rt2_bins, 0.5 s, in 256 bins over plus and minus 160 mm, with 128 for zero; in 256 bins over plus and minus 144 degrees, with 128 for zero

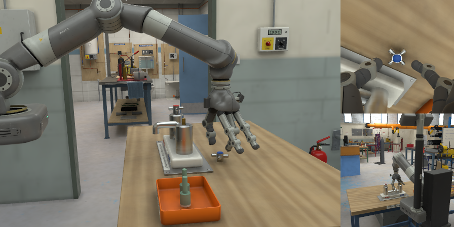R 720 -145 67, 0 0 -100, 26 -97 0, 58, tips 0 -42 176, 30 125 157, 0 40 178, -30 122 159. Camera 304 -1018 349, 27 95 -19, 96 -28 -3

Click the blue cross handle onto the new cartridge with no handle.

0 127 128 107 128 128 128 181 128 133 128 128 126 129 128 121 127 128 128 128
